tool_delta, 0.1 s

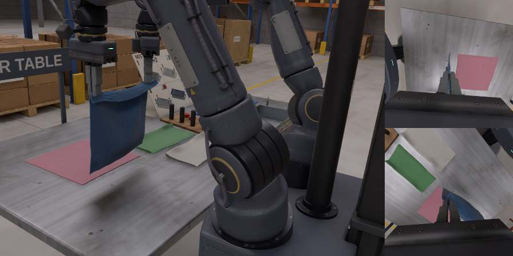R -118 215 1037, 0 100 0, 26 0 -97, 4. L -227 215 861, 1 100 0, -86 0 51, 4. Base. Camera 491, 2 33 94, 100 -5 0

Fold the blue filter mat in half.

R493493495500500502500 L500512495500500503496 B500500500
